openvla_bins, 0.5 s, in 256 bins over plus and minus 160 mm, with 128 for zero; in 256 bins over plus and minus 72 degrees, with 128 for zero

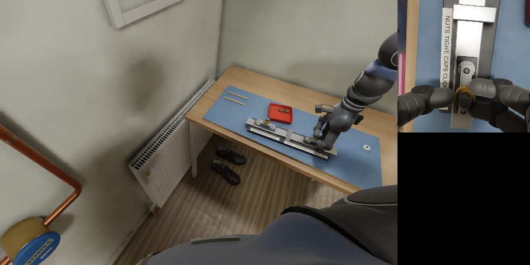R 467 31 665, -1 62 78, 44 -70 56, 16, tips 0 -22 159, 15 16 160, -15 16 160. Base. Camera 607, 1 -62 -78

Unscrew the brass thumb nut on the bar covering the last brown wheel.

129 128 128 128 84 73 0 128 137 124 128 121 124 128 121 124 128 128 128
